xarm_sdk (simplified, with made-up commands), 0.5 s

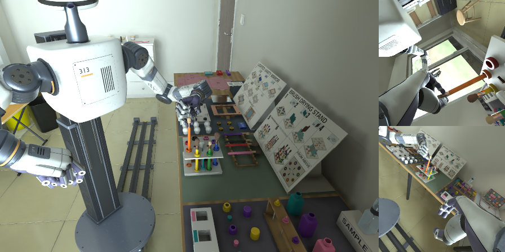R 400 -300 274, -15 9 -98, 50 87 0, 33, tips 16 23 124, 24 71 125, 6 71 125, -10 40 66, -21 39 59. L 407 183 226, 75 -62 -22, 63 78 -3, 0, tips 16 -36 124, 17 -58 125, 6 -45 63, -10 -43 56, -22 -42 51. Base. Camera 912 -440 680, -54 67 -51, 78 62 -1
right.set_servo_cartesian([400.4, -299.5, 273.7, -180.0, -10.0, 150.0])
right.set_gripper_position(293)
right.move_thumb(15.6, 22.7, 124.0)
right.move_index(24.1, 70.8, 125.5)
right.move_middle(6.2, 70.7, 125.3)
right.move_ring(-9.7, 40.0, 65.7)
right.move_little(-21.1, 39.2, 59.1)
left.set_servo_cartesian([407.3, 183.4, 226.2, -172.0, 77.2, 148.7])
left.set_gripper_position(4)
left.move_thumb(15.6, -35.6, 123.7)
left.move_index(16.7, -57.5, 124.9)
left.move_middle(6.4, -44.6, 63.1)
left.move_ring(-10.0, -42.6, 55.8)
left.move_little(-21.9, -42.0, 50.7)
base.move(0.0, 0.0, 0.0)

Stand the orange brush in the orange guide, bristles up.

right.set_servo_cartesian([400.6, -299.4, 273.8, -180.0, -10.0, 150.0])
right.set_gripper_position(294)
right.move_index(24.0, 70.6, 125.5)
right.move_middle(6.1, 71.1, 125.4)
right.move_ring(-9.8, 40.0, 65.6)
right.move_little(-20.9, 39.1, 59.2)
left.set_servo_cartesian([406.5, 183.1, 178.2, -170.3, 77.0, 150.3])
left.set_gripper_position(0)
left.move_thumb(18.6, -44.6, 121.7)
left.move_index(17.7, -49.4, 122.1)
left.move_middle(6.4, -44.2, 63.3)
left.move_ring(-10.1, -42.9, 55.8)
left.move_little(-21.5, -42.0, 50.6)
base.move(-0.1, 0.2, 0.0)
